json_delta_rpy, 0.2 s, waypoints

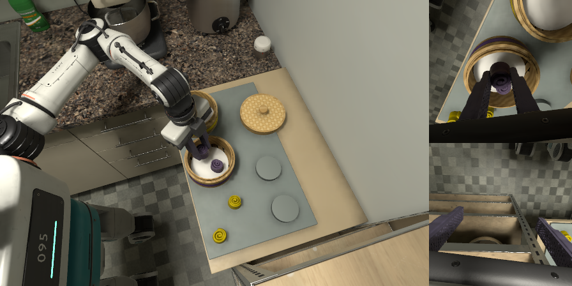R 358 -256 199, 0 0 -100, 0 100 0, 128. L 451 213 94, 14 -14 -98, 71 71 0, 33. Camera 459 -70 754, 4 41 -91, 98 -18 -3

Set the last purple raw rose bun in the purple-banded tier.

{"right": {"position": {"x": 0.2, "y": 0.0, "z": 0.0}}, "left": {"position": {"x": 0.1, "y": 0.0, "z": -31.0}, "rotation": {"roll": 0.0, "pitch": 0.1, "yaw": 0.0}, "grip": 0.25}}
